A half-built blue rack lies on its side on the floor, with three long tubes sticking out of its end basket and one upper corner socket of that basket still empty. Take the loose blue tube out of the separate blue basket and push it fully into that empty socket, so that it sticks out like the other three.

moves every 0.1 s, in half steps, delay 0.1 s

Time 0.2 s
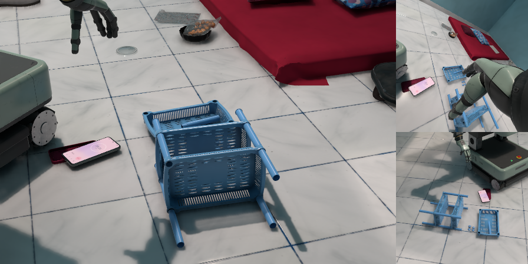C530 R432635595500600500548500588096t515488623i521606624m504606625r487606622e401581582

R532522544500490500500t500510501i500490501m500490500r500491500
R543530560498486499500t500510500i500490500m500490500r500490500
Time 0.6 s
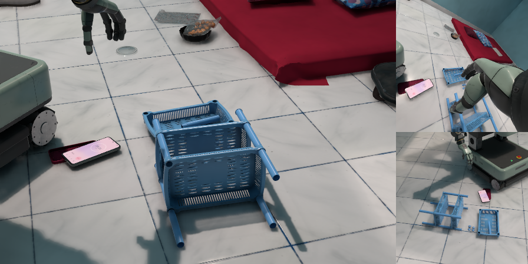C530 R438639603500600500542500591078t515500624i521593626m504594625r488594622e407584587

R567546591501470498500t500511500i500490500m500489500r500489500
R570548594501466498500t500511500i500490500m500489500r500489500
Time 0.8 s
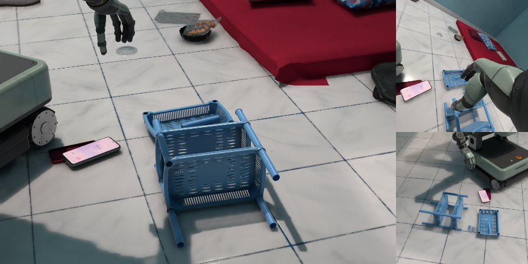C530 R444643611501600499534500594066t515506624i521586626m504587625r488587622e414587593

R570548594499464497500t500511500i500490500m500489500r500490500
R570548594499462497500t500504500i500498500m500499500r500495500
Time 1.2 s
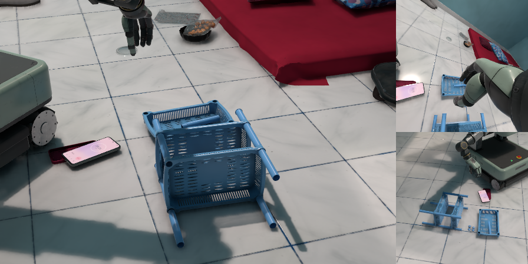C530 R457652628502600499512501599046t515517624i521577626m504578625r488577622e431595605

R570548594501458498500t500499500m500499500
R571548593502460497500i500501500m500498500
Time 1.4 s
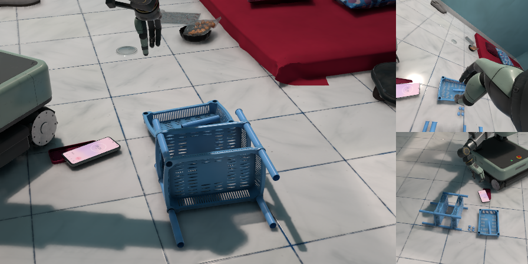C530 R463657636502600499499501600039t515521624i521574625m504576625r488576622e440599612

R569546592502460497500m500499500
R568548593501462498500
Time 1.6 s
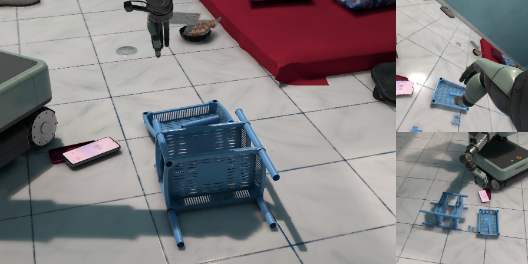C530 R470661645503600500486501599041t515519624i521574625m504575625r488576622e450603619

R570548594501464498500
R570548594501466498500
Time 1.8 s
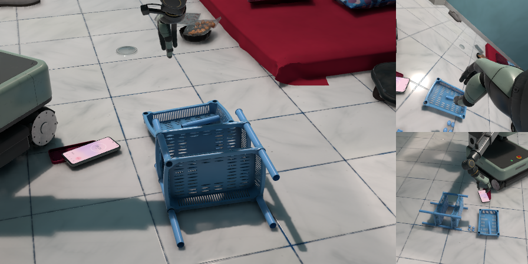C530 R476666653503600500474501597041t515519624i521574625m504575625r488576622e459607627

R567544588501470498500
R560540579501474498500
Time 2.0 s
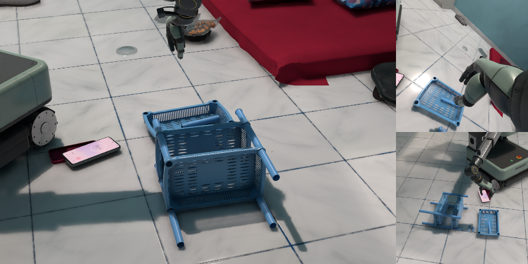C530 R482670661504600501464500593041t515519624i521574625m504575625r488576622e468611635

R551534567501480498500
R543530558501484498500
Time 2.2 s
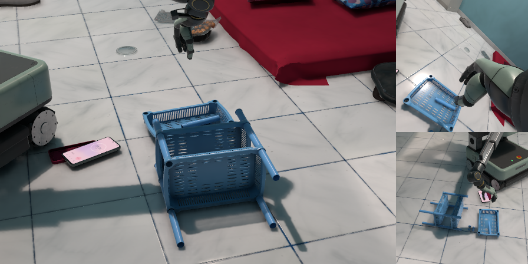C530 R488674669504600501457500590041t515519624i521574625m504575625r488576622e476615643

R534524545501490498500
R524518535500494500500
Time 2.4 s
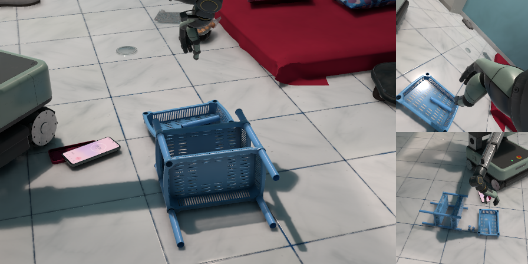C530 R492676674504600502452500588041t515519624i521574625m504575625r488576622e481618648

R515510523500496500500
hold
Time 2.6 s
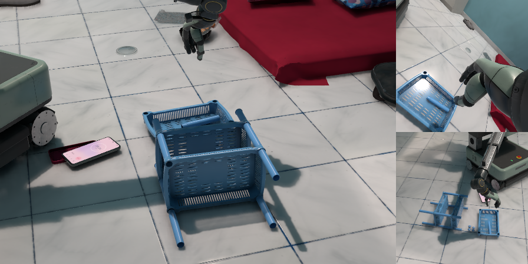C530 R494678676504600502451500587041t515519624i521574625m504575625r488576622e484620651

hold
R500498500
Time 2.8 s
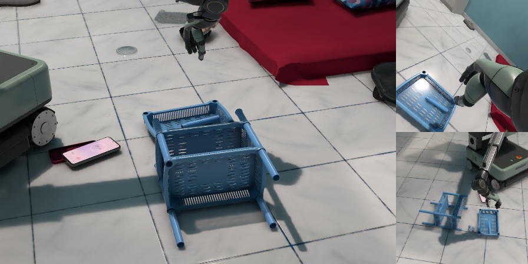C530 R494678677504600502450500587041t515519624i521574625m504575625r488576622e485620653

hold
hold
hold
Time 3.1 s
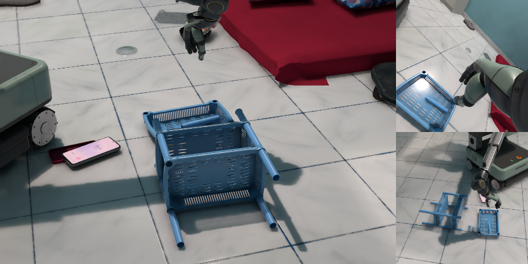C530 R494678677504600502450500587041t515519624i521574625m504575625r488576622e485620653

hold
R500496500
hold
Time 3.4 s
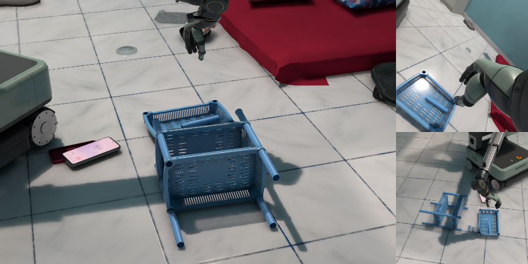C530 R494678677504600502450500587041t515519624i521574625m504575625r488576622e485620653

hold
hold
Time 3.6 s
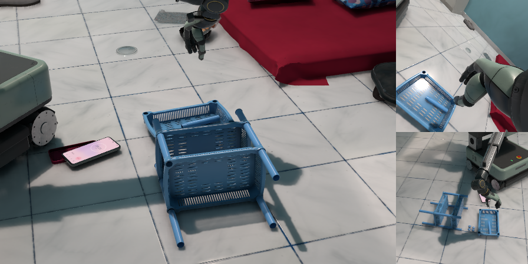C530 R494678677504600502450500587041t515519624i521574625m504575625r488576622e485620653

R500500500
R500506500e500508500
R500518500e501518498
R500532500e500534500
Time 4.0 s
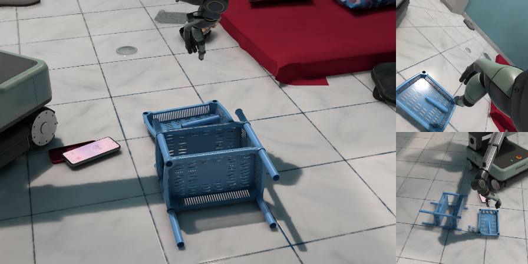C530 R494678677504600502450500587041t515519624i521574625m504575625r488576622e485620652

R500544500e500546500
R500556500e500558500
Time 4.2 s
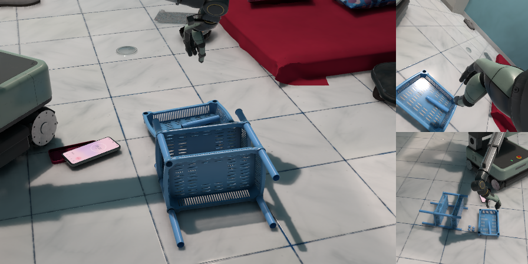C530 R494681677504600502450500587041t515519624i521574625m504575625r488576622e485623652

R500562500e499564502
R499560502e500562500
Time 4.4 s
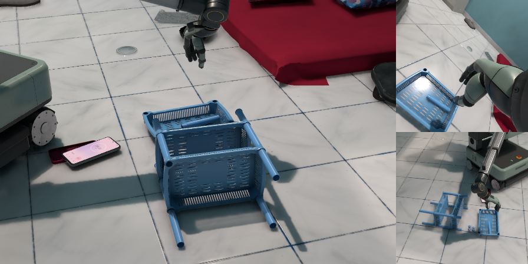C530 R494686677504600502450500587041t515519624i521574625m504575625r488576622e485628652

R499556502e500556500
R500552500e500554500
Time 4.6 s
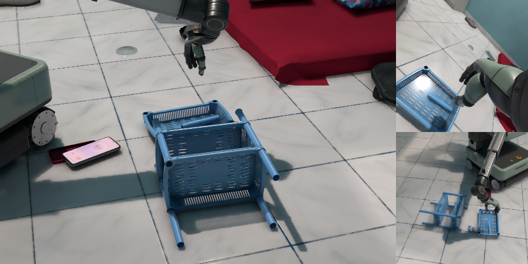C530 R494692677504600502450500587041t515519624i521574625m504575625r488576622e485634652

R500552500e500554500
R500554500e501554498
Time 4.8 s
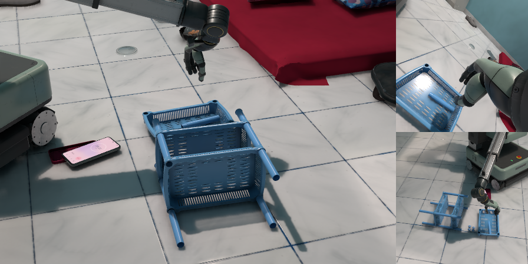C530 R494697677504600502450500587041t515519624i521574625m504575625r488576622e485639653

R500552500e500554500
R500552500e500554500
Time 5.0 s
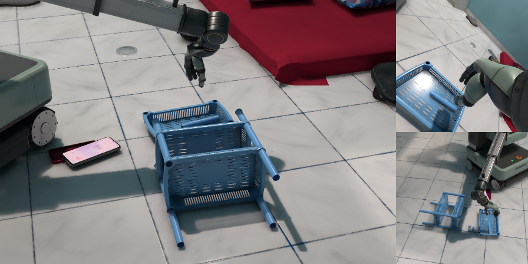C530 R494702677504600502450500587041t515519624i521574625m504575625r488576622e485644652

R500550500e500552500
R500550500e500552500
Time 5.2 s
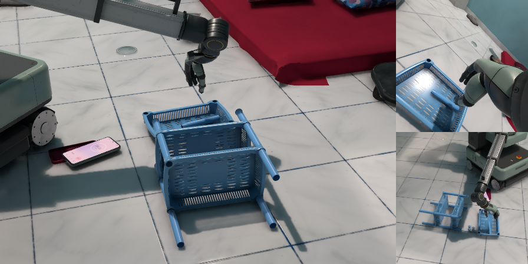C530 R494707677504600502450500587041t515519624i521574625m504575625r488576622e485649652

R500550500e500552500
R500550500e500552500
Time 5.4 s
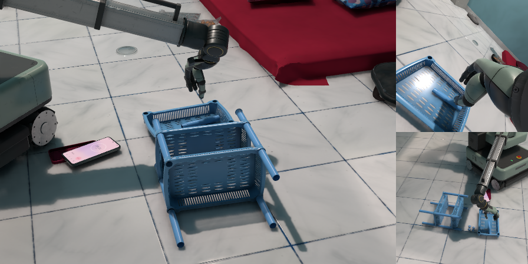C530 R494712677504600502450500587041t515519624i521574625m504575625r488576622e485653652

R500542500e499546502
R500530500e500532500
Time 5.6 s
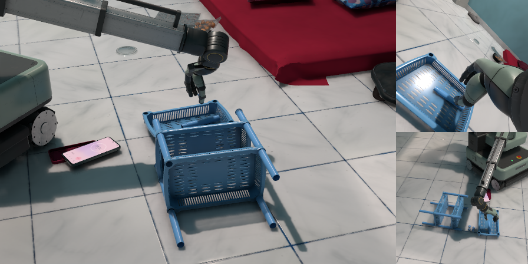C530 R494717677504600502450500587041t515519624i521574625m504575625r488576622e485658652

R500516500
hold
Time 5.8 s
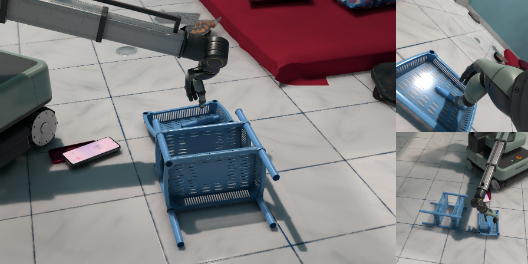C530 R494720677504600502450500587041t515519624i521574625m504575625r488576622e485662652

hold
hold
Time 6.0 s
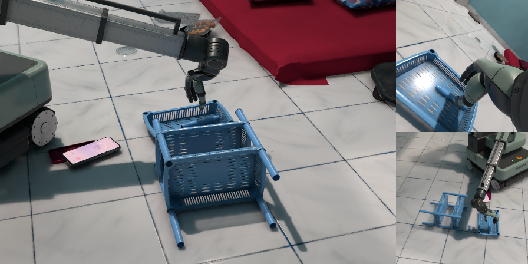C530 R494720677504600502450500587041t515519624i521574625m504575625r488576622e485662652

hold
R501514503
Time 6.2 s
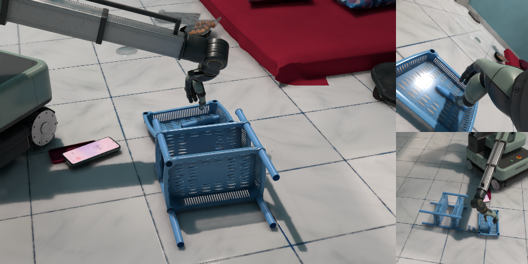C530 R494721677504600502450500587041t515519624i521574625m504575625r488576622e485662652

R500530504501500498500
R500548504
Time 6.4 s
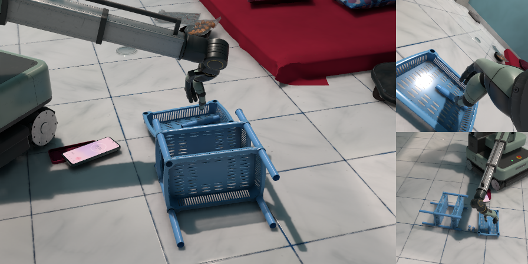C530 R494721677504600502450500587041t515519624i521574625m504575625r488576622e485663652

R499556502
R499558502
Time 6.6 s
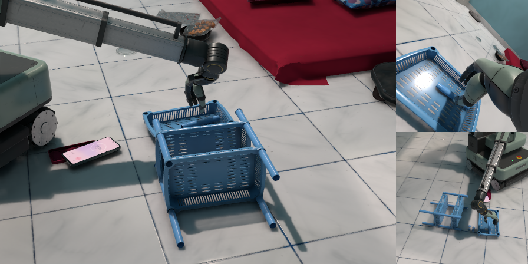C530 R494725678505600502450500587041t515519624i521574625m504575625r488576622e485666653

R499554502
R500542500
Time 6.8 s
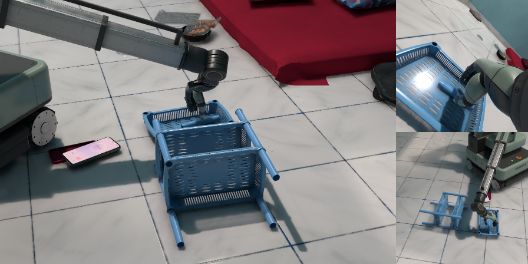C530 R494731678505600503450500587041t515519624i521574625m504575625r488576622e485671653

R500532500
R500520500
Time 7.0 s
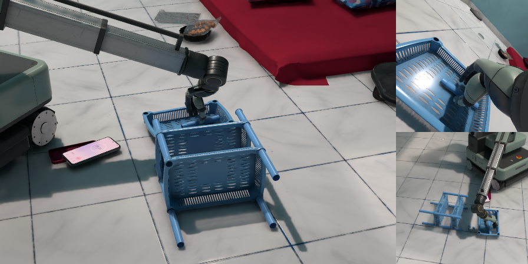C530 R494735678505600503450500587041t515519624i521574625m504575625r488576622e485675653

R500512500
R500506500
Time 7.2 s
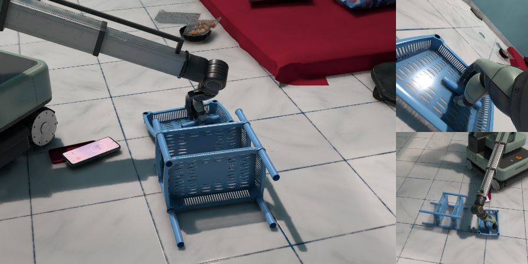C530 R494737678505600503450500587041t515519624i521574625m504575625r488576622e485677653

hold
hold
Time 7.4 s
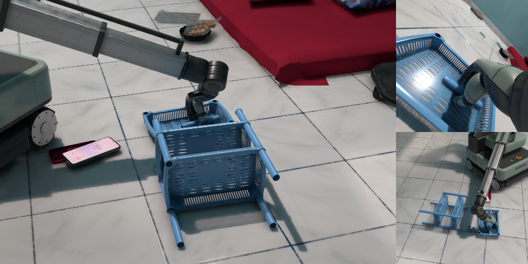C530 R494738678505600503450500587041t515519624i521574625m504575625r488576622e485678653

hold
Rt500503500i500497500m500497500r500496500
Rt500504500i500496500m500495500r500495500
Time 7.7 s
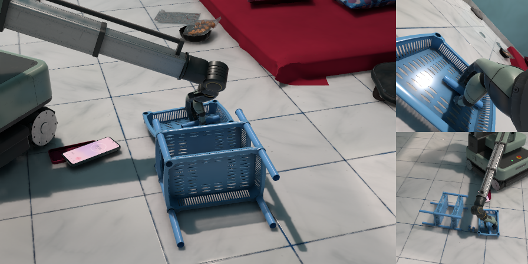C530 R494738678505600503450500587041t515519624i521574625m504575625r488575622e485678653

Rt500504500i500496500r500495500
Rt500504500i500496500m500495500r500495500
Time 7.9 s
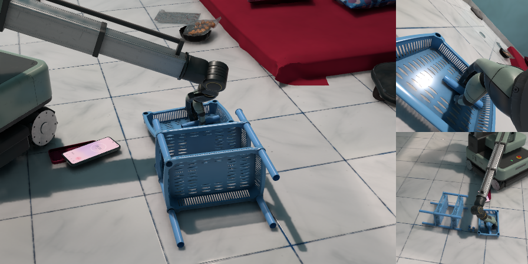C530 R494738678505600503450500587035t515521624i521571625m504571625r488571622e485678653

Rt500503500i500496500m500495500r500495500
Rt500503500i500496500m500495500r500495500
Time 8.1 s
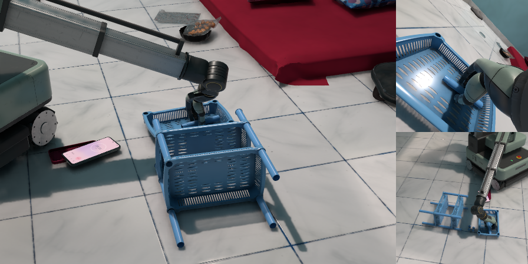C530 R494738678505600503450500587030t515524624i521569625m504569625r488568622e485678653

Rt500504500i500496500m500495500r500495500
Ri500496500m500495500r500495500
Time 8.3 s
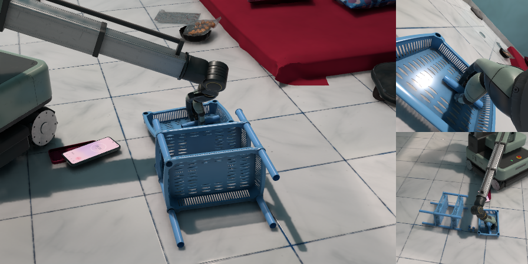C530 R494738678505600503450500587026t515525624i521566625m504565625r488565622e485678653

Rt500504500i500496500m500495500r500495500
Rt500504500i500495500m500495500r500495500
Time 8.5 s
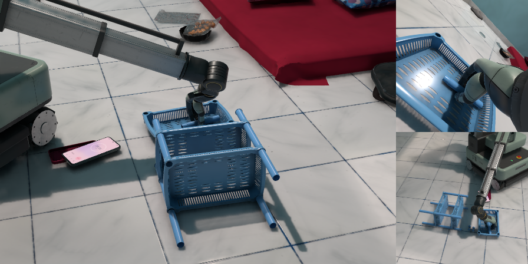C530 R494738678505600503450500587021t516527624i521564625m504562625r488562622e485678653

Rt499504500i500495500m500495500r500495500
Rt499499500i500495500m500499500r500495500
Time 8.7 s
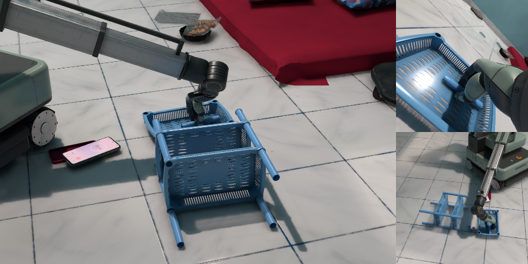C530 R494738678505600503450500587016t516529624i521561625m504560626r488559622e485678653

Rt500505499i500498499m500499499
Rt501515496i500495498m500497498
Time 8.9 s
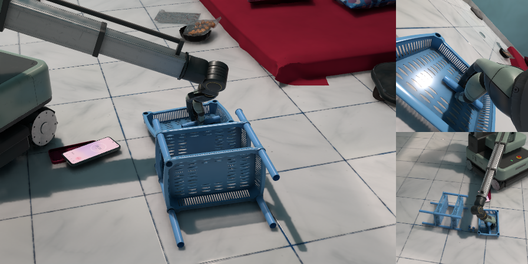C530 R494738678505600503450500587016t515528625i521559626m504559626r488556622e485678653

Rt502524492i499491496m500494497r500497499
Rt502523492i499489496r500496498
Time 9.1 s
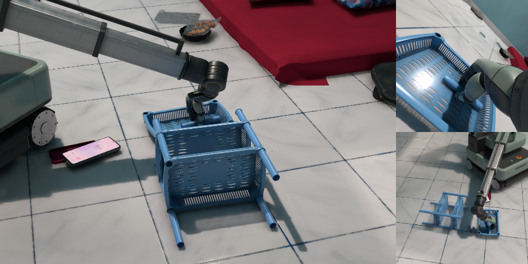C530 R494738678505600503450500587014t516530624i521560625m504559625r487556622e485678653

R500494500t502522492i499487495m500493497
R500488500i500486495
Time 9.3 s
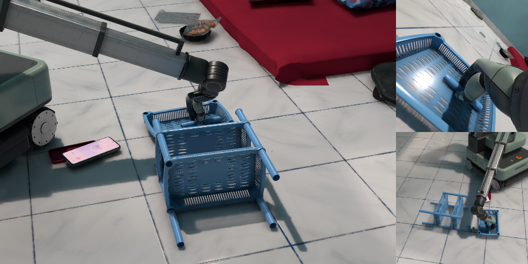C530 R494738678505600503450500587013t516531624i520560625m504558625r487555622e485678653

R500472500t501522492
R500456500
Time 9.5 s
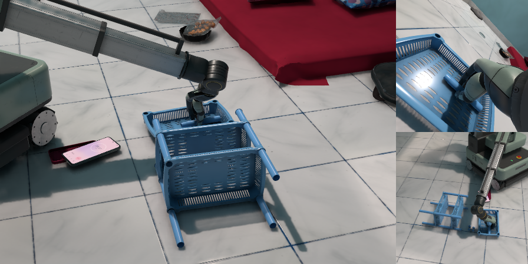C530 R494737678505600503450500587013t517531624i521560625m503558625r487554621e485678653

R500434500
R500414500
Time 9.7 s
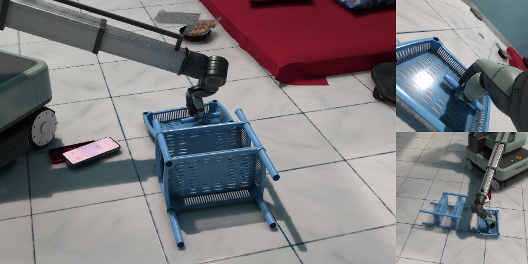C530 R494733678505600503450500587013t517531624i521560625m503558625r487554621e485675653

R500398500
R500390500
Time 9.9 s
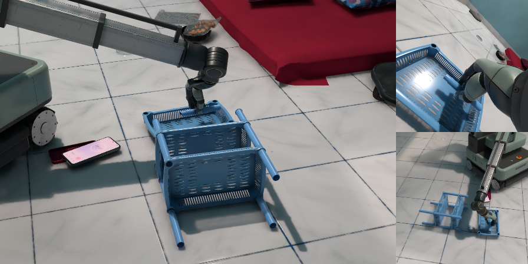C530 R494725678505600503450500587013t517531624i521560625m503558625r487554621e485668653

R500394500t500522492
R499406502
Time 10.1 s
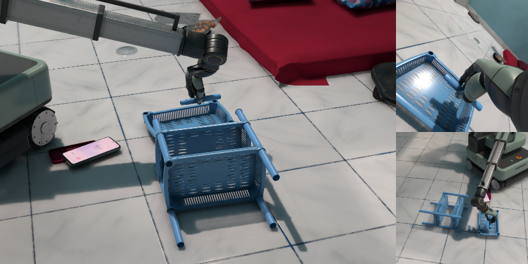C530 R494715678505600503450500587013t517531624i521560625m503558625r487554621e485659653

R502424501
R502444501
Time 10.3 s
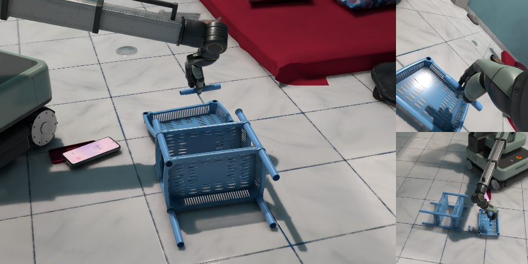C530 R494707678505600502450500587013t516531624i521560625m503558625r487554621e484652653

R500466500
hold
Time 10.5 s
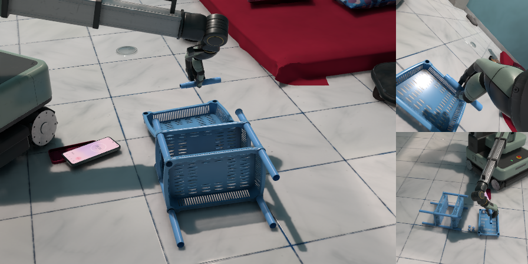C530 R494702678505600502450500587013t516531624i521560625m503558625r487554621e484647653

hold
R500498500t499522492
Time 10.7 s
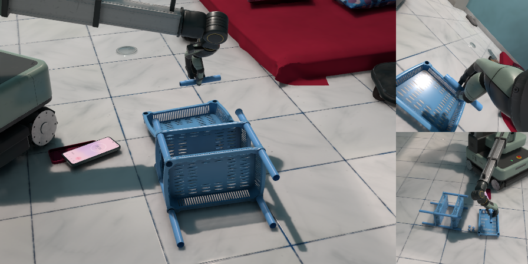C530 R494701678505600503450500587013t516531624i521560625m503558625r487554621e484645653

hold
hold
R500482488500504500500
